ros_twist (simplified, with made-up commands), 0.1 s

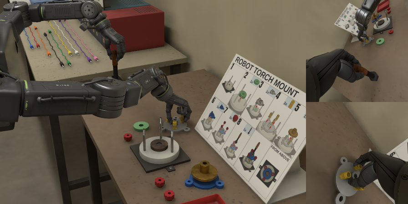R 637 93 27, 1 -13 -99, 99 13 0, 37, tips 13 12 105, 21 61 105, 5 63 105, -9 36 47, -18 35 43. L 464 361 190, 0 0 -100, -76 65 0, 15, tips 13 -24 105, 18 -53 106, 4 -50 105, -10 -45 102, -23 -46 92. Base. Camera 260 -1041 715, 22 86 -46, 97 -25 -2

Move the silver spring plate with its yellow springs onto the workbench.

right_twist: {linear: {x: -0.003, y: -0.002, z: -0.012}, angular: {x: 0.00, y: 0.00, z: 0.00}}
right_gripper: {position: 0.023}
right_thumb: {thumb_x: 0.000, thumb_y: 0.000, thumb_z: 0.000}
right_index: {index_x: 0.000, index_y: 0.000, index_z: 0.000}
right_middle: {middle_x: 0.000, middle_y: 0.000, middle_z: 0.000}
right_ring: {ring_x: 0.000, ring_y: 0.000, ring_z: 0.000}
right_little: {little_x: 0.000, little_y: 0.000, little_z: 0.000}
left_twist: {linear: {x: 0.000, y: 0.000, z: 0.000}, angular: {x: 0.00, y: 0.00, z: 0.00}}
left_gripper: {position: 0.000}
left_thumb: {thumb_x: 0.000, thumb_y: 0.000, thumb_z: 0.000}
left_index: {index_x: 0.000, index_y: 0.000, index_z: 0.000}
left_middle: {middle_x: 0.000, middle_y: 0.000, middle_z: 0.000}
left_ring: {ring_x: 0.000, ring_y: 0.000, ring_z: 0.000}
left_little: {little_x: 0.000, little_y: 0.000, little_z: 0.000}
cmd_vel: {linear: {x: 0.000, y: 0.000}, angular: {z: 0.00}}
